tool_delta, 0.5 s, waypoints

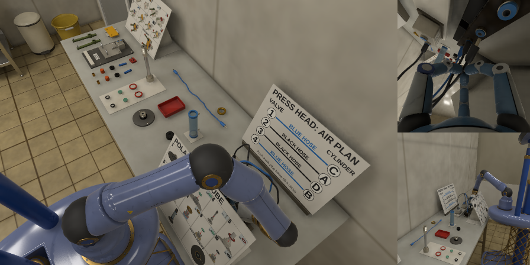R 119 867 355, -44 60 66, -83 1 -56, 5, tips 0 -12 133, 9 6 132, -8 6 132. Base. Camera 982, 0 81 59, 100 0 0

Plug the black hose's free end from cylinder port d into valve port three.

R503497501500500500495t500505497i494496496m505495496 B500500500
